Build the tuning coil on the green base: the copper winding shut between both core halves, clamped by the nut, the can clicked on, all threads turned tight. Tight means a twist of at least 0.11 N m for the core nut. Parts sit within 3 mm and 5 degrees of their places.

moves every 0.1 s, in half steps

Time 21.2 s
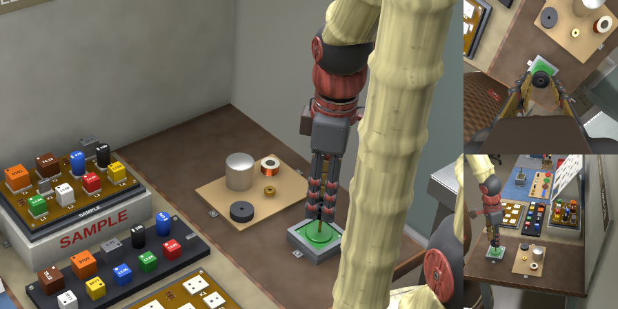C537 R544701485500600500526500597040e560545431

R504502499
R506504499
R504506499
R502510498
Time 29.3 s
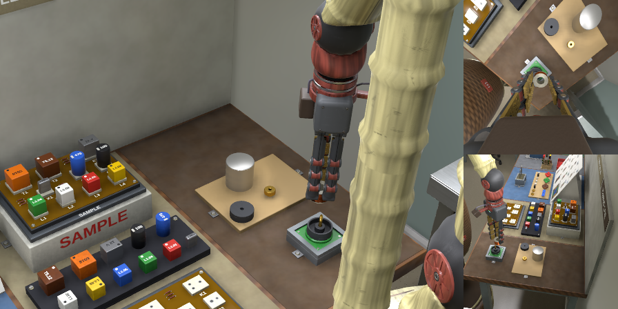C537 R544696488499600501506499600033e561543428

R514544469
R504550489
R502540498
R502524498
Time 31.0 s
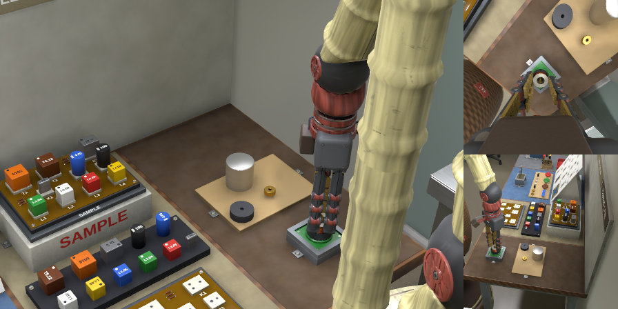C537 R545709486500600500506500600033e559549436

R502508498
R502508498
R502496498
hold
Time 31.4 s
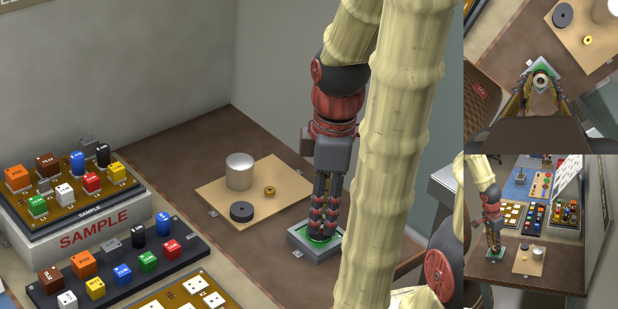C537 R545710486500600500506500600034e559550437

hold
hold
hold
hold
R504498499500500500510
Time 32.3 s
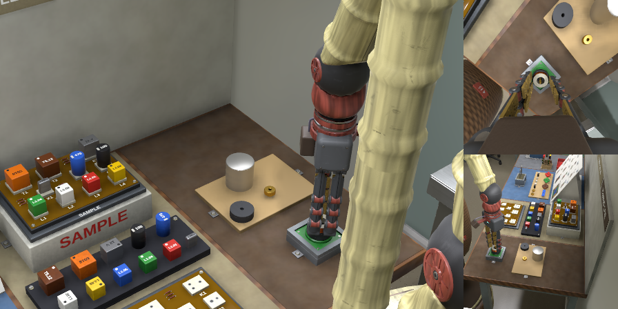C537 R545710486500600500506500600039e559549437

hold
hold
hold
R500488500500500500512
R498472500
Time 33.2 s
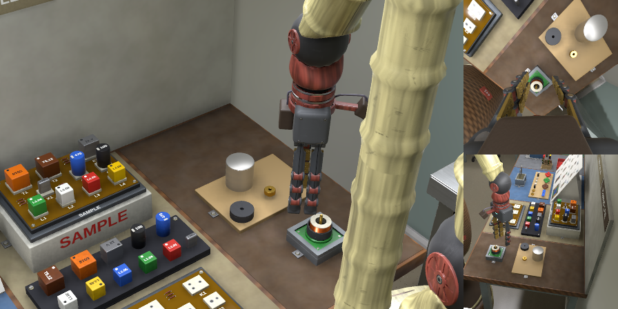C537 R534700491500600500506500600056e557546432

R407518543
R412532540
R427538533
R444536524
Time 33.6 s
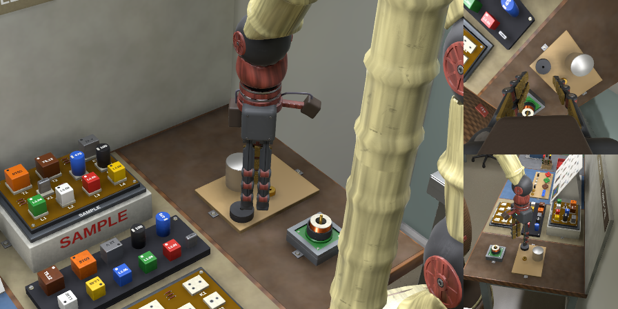C537 R516707499501600499506501600056e546553442

R464530513
R483522507
R496514503
hold
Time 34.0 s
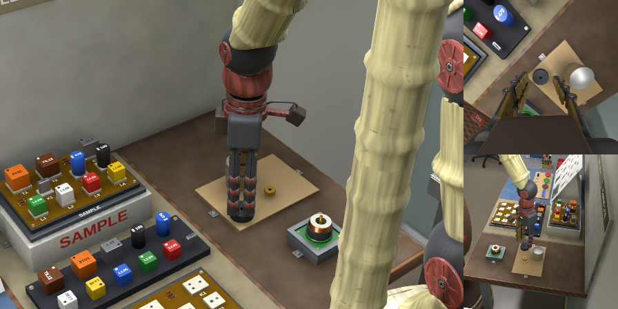C537 R512711500500600500506500600056e542558446

hold
hold
R504510497
R504520497
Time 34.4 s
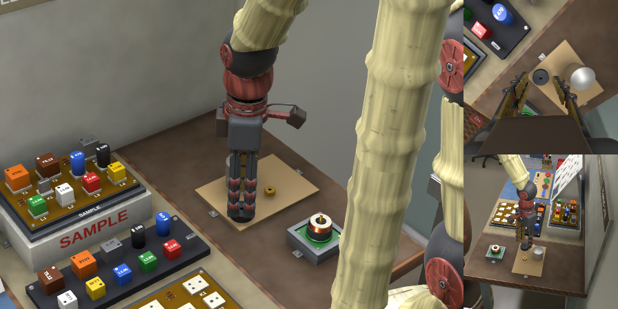C537 R513713500500600500506500600056e542558446

R505526497
R504518499502500500481
R504512497
R502504498
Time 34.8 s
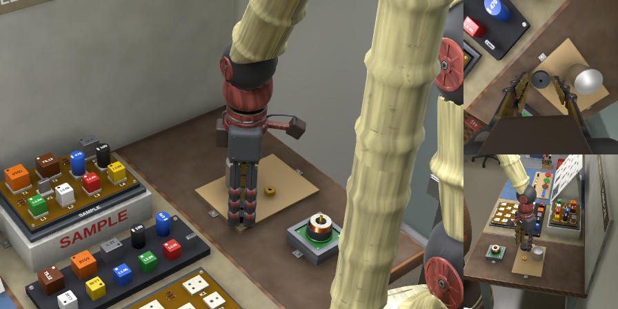C537 R513717500500600500506500600056e540561449

R502500498
hold
hold
hold
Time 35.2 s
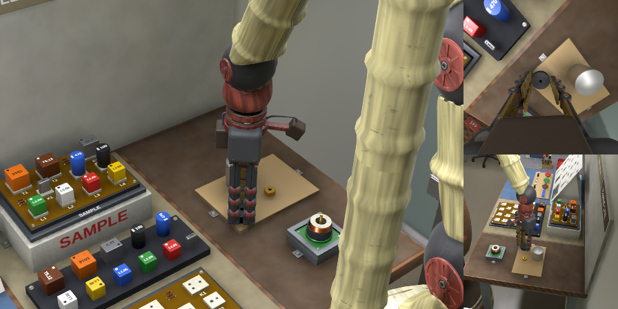C537 R513717500500600500506500600041e540561449

hold
hold
R509484496500500500495
R521468492
R543450481
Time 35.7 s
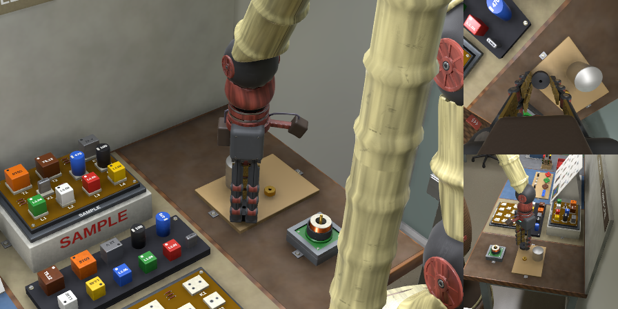C537 R514715499500600500506500600041e542559447

R565440470
R582440461
R588446460498500500500
R586458460
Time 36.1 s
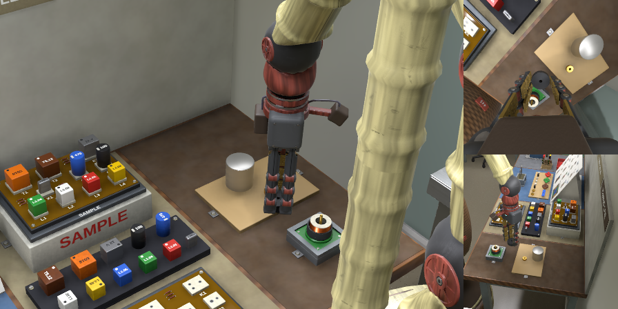C537 R529704492499600501506499600041e553549436

R579466466
R567482470
R552496475
R532510485
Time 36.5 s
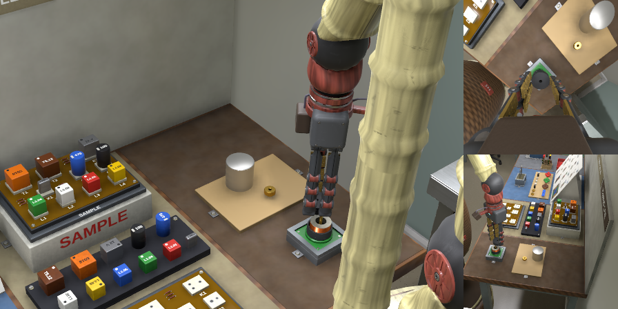C537 R542700487499600500506500600040e560545430

R515512493
R505508497
hold
R502498498
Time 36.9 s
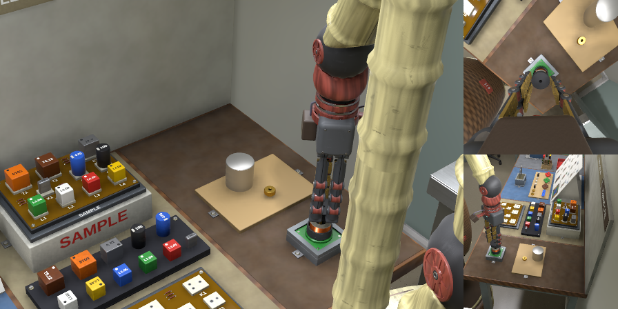C537 R545702486500600500506500600040e561546431

hold
hold
R502498500
R502500500
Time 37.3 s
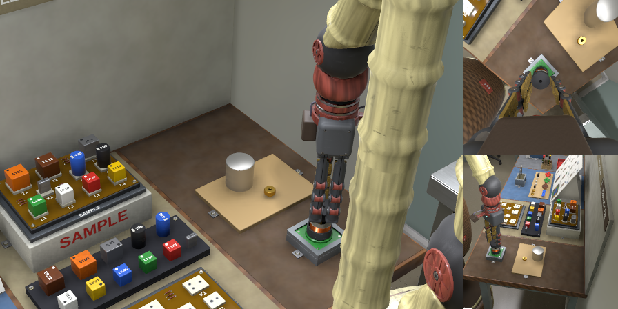C537 R545702486500600500506500600040e561546431

R502504500
R502508498
R502508498
R502508500
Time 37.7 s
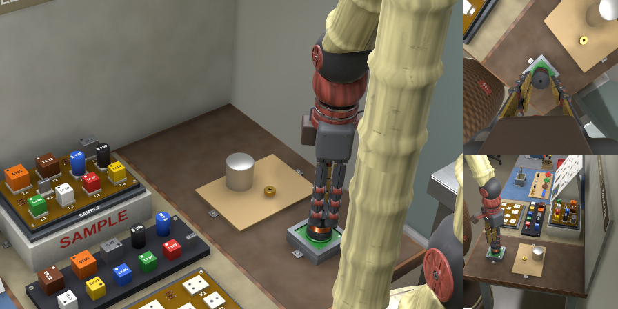C537 R545704486500600500506500600040e560547432

R502508500
R502510500
R502508500
R502508498
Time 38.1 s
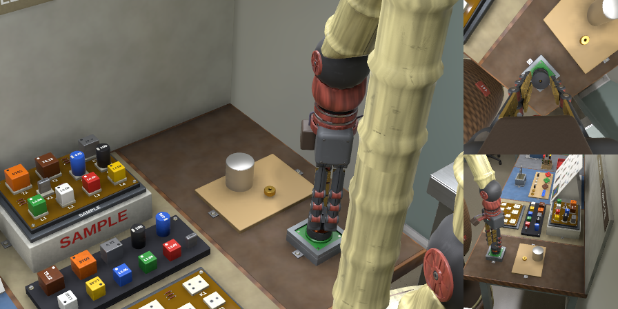C537 R545707486500600500506500600040e560548434

R502508498
R502510498
R502510498
R502508498
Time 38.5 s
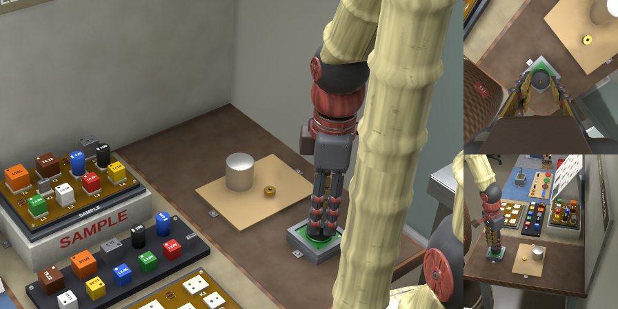C537 R545709486500600500506500600041e559549436

R502496498
hold
hold
hold
hold
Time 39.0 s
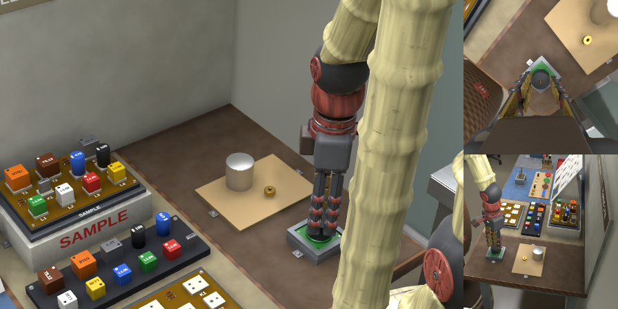C537 R545709486500600500506500600040e559549436

hold
R502498500500500500510
hold
hold
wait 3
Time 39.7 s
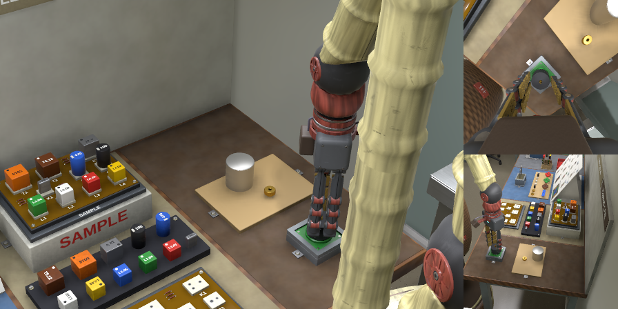C537 R545709486500600500506500600050e559549436

R502496498
R502480500500496500500
R500460502500492500483
R486442523500486500500
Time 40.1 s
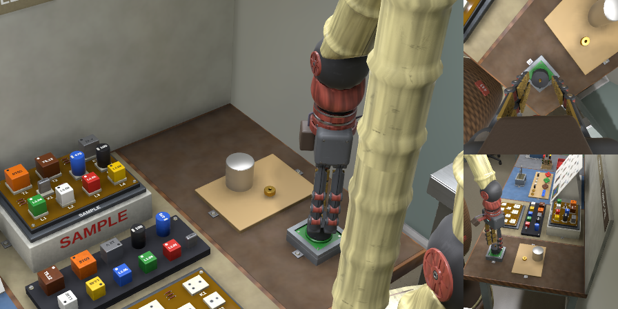C537 R544706486500600500503500600051e560548433

R471438547500484500500
R452460575500482500500
R441494590500480500500
R441526591500480502500
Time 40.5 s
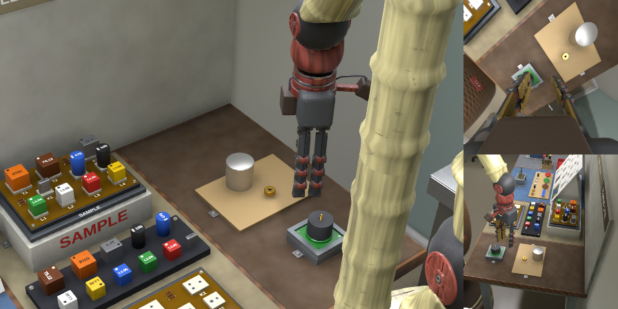C537 R536698499501600499490501600044e556548437

R446542584502480502500
R461550561502482502500
R473550538502482502500
R487540519502480502500
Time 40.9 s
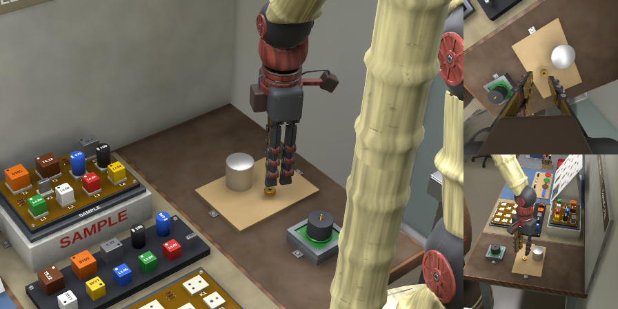C537 R526708513501600499477501597034e549558451

R497528505502480502500
R502514500502486502500
hold
hold
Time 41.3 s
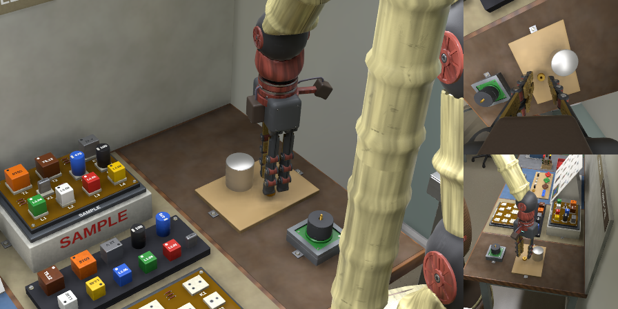C537 R525712514500600500468500595034e548561454

hold
R504506499
R504516499
R502522500
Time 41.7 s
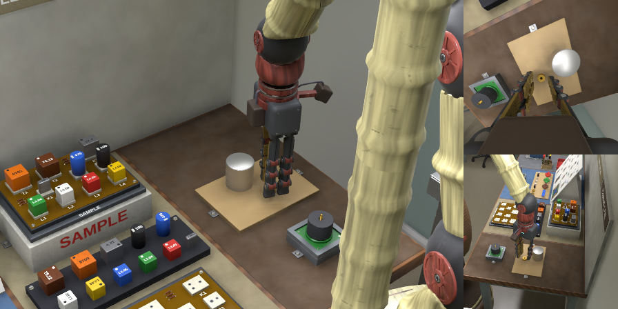C537 R526715514500600500468500595034e548562455

R502518500500500502479
R502510500
R504504497
hold
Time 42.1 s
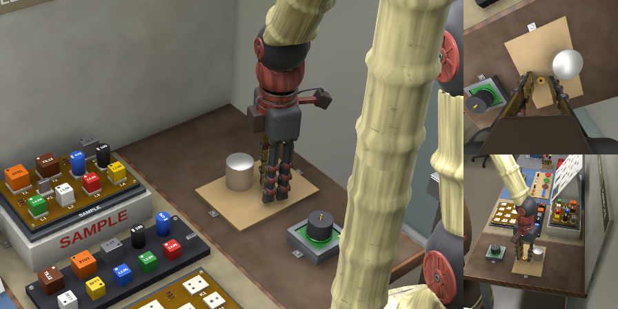C537 R526717514499600500468500595033e547564456

R502498498
hold
hold
hold
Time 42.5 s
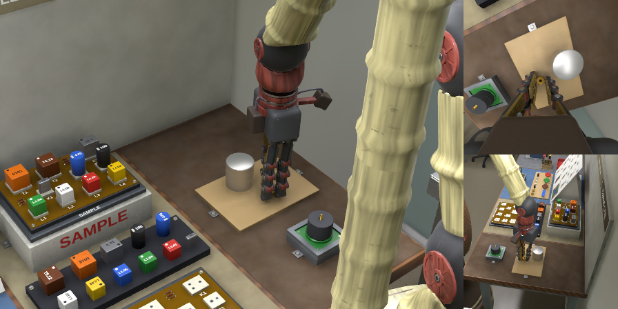C537 R526717514499600500468500595018e547564456

hold
R507484493500488500492
R513468483500476500500
R527450462500466500500
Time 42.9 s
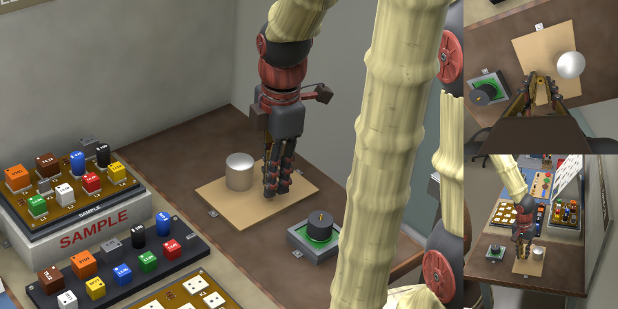C537 R527714512500600500458500591018e548561454

R541442439500462500500
R550442427500460500500
R554446422498460498500
R552456424498460498500
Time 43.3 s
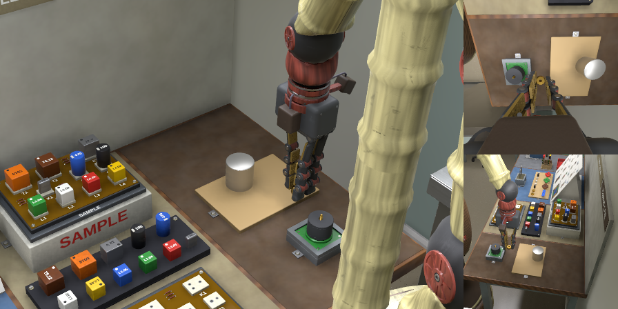C537 R537703497500600501434499575018e555551440

R547466431498460498500
R541484441498460500500
R531498453498460500500
R521508471498460498500
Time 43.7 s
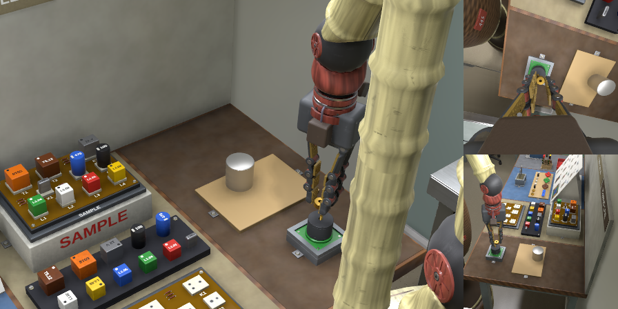C537 R544701486499600500416499554018e561545430

R510512488500464498500
R504508497500476500500
hold
hold
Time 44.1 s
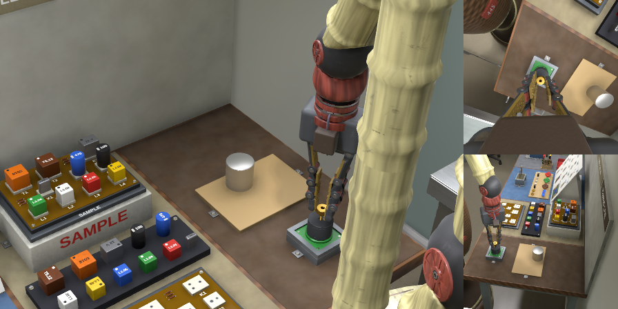C537 R545702486500600500409500541018e561546431

hold
hold
R502498500
R502502500
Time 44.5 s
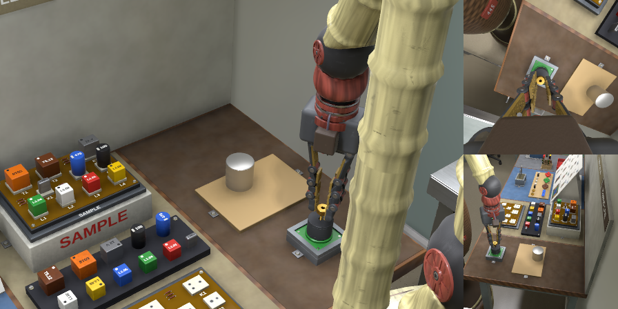C537 R545702486500600500409500541018e561546431

R502506500
R502508500
R502508500
R502508498
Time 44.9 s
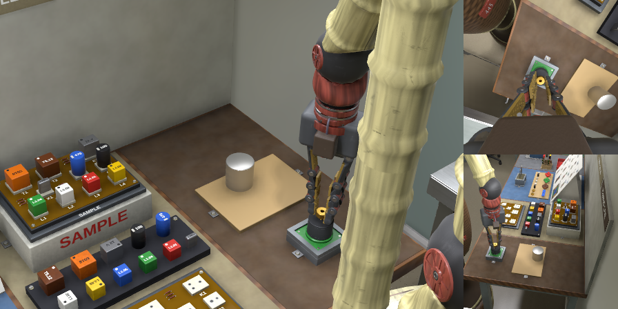C537 R545705486500600500409500541018e560547432

R502510498
R502498498
hold
hold
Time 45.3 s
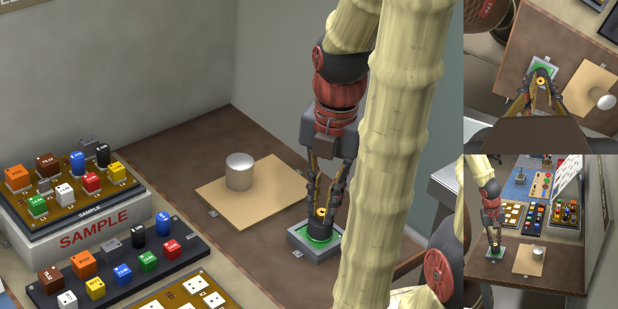C537 R545705486500600500409500541018e560547432

hold
hold
hold
R502498500500546500500
R502498500500592500500
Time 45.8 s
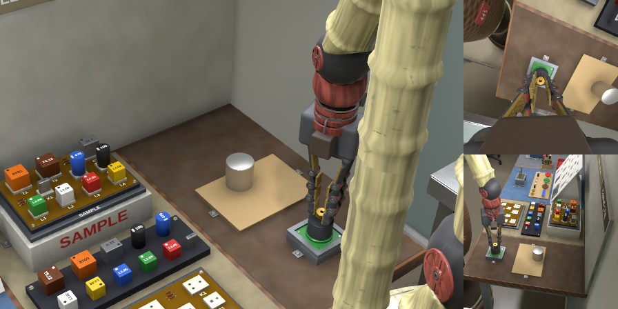C537 R545705486500600500419500559018e560547432

R502498500500616500500
R502498500500616500500
R502498500500616500500
R504498499500616500500
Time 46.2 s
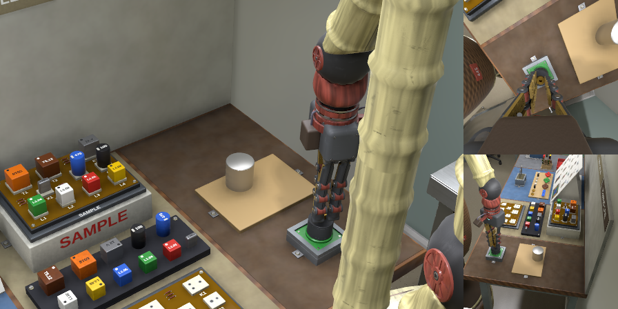C537 R545705486500600500488500599018e560547432

R504498499500616500500
R504498499500618500500
R502498500500618498500
R504498499500616500500
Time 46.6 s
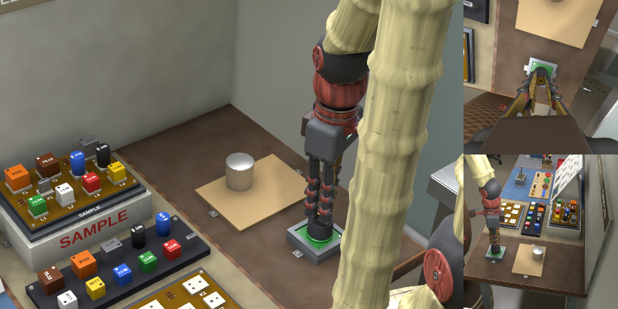C537 R545705486500600500565500576018e560547432

R504498499500616500500
R504498499500618500500
R504498499500618500500
R504498497500616500500
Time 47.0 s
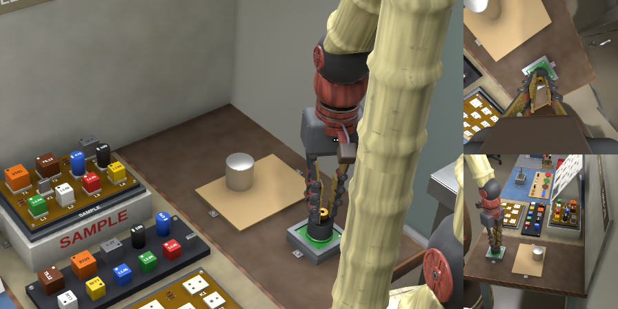C537 R545705486499600500600501504018e560547433

R504498497500616500500
R504498497500616498500
R504498497500618498500
R504498497500618500500
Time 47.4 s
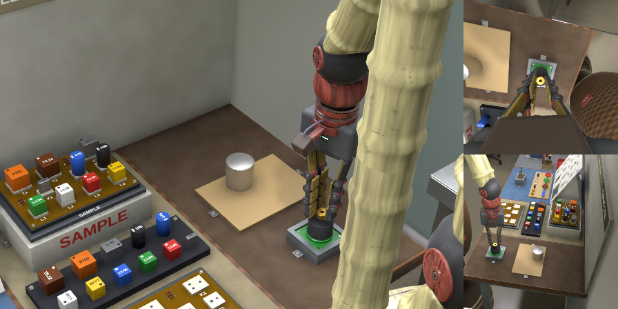C537 R545705486500600500571500429018e560547432

R504498497500616500500
R504498497500616500500
R502498498500616498500
R502498498500618498500
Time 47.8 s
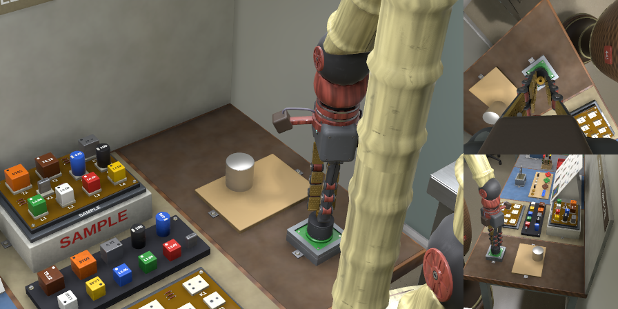C537 R545705486499600500506500400018e560547432

R502498498500618498500
R502498498500618500500
R502498498500616500500
R502498498500610500510
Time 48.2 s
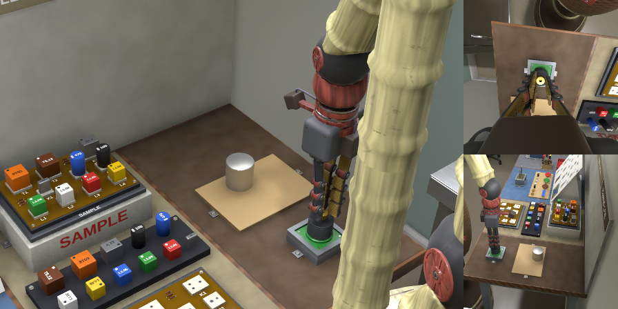C537 R545705486500600500424500435018e560547432

R502498498500572500500
hold
hold
hold
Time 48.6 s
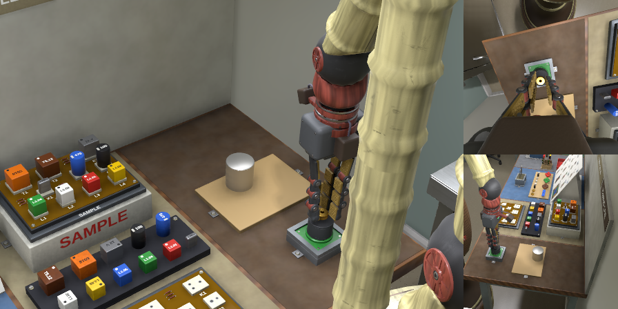C537 R545705485500600500412500453022e560547432

hold
R502498500500500500500
hold
R502498500500492500500
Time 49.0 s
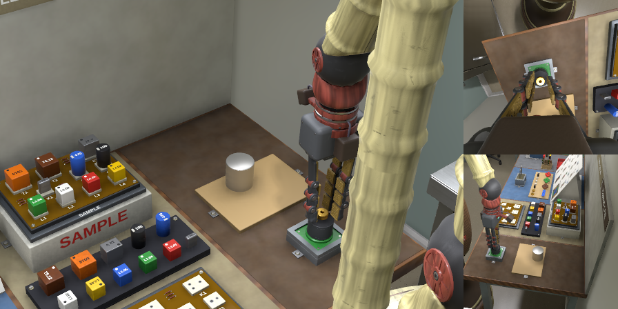C537 R545705485500600500412500453028e560547432

R502496500500454500500
R502496500500412500500
R504496499500388500500
R504498497500382500500
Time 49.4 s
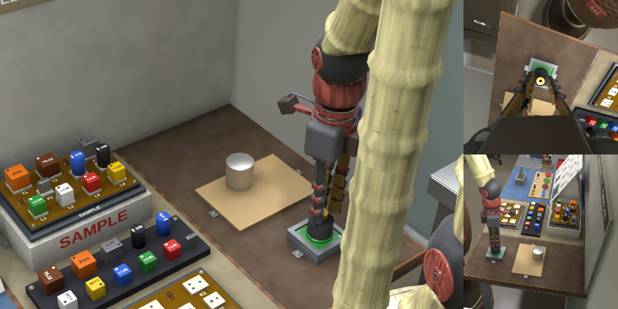C537 R545705486500600500446500416028e560547432

R504498497500382502500
R504496497500382502500
R504496499500382500500
R502498500500382500500
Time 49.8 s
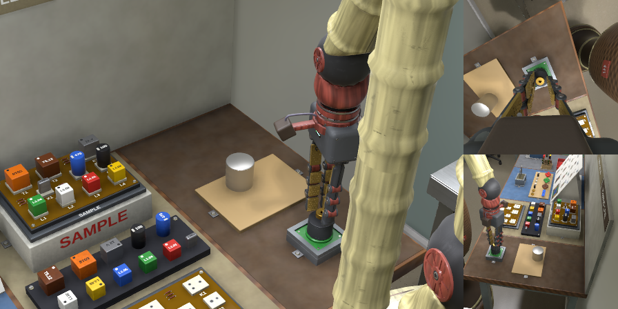C537 R545705485500600500536500407028e560547432

R502498500500382500500
R502498500500382500500
R502496500500382500500
R502496500500382500500
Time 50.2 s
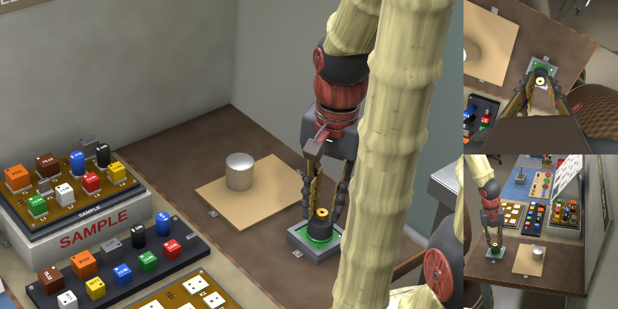C537 R545705486500600500593500464028e560547432

R502496500500382500500
R502498500500382500500
R502498500498382500500
R502498500500382500500
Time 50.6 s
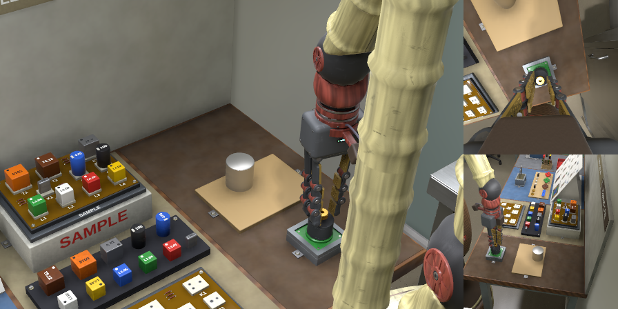C537 R545705486500600500593500536028e560548432

R500498500500382500500
R500498498500380500500
R500496500500380500500
R502496500500382500500
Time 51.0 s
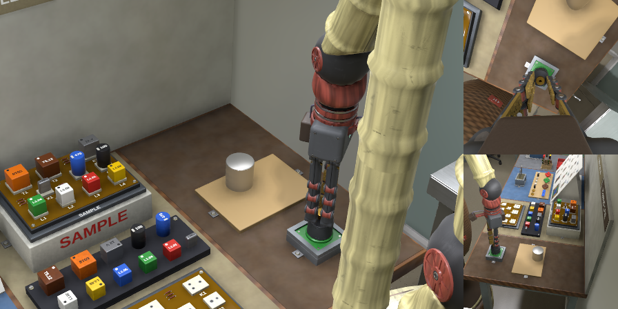C537 R545705486500600500525500597028e560548433

R502496498500382500500
R502498498500382502500
R502498498500382502500
R502498498500382500500
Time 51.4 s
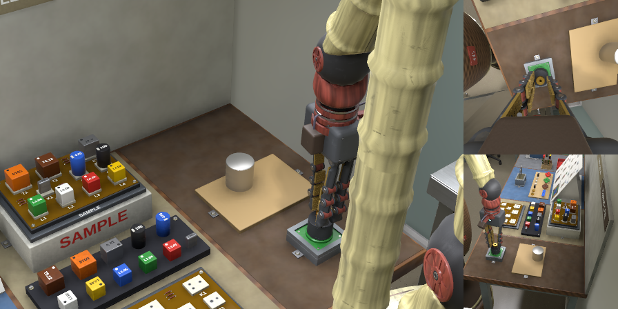C537 R545705486499600500446500584028e560548432

R502496498500382500500
R502496498500382500500
R502496498500382500500
R502498498500390500484
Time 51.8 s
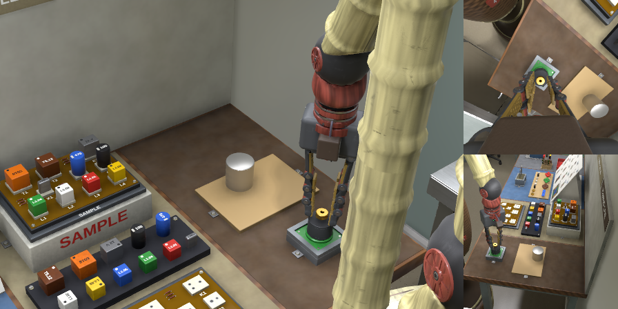C537 R545705486500600500401500516028e560547432

R502498498500428500500
R502498500500470500500
hold
hold
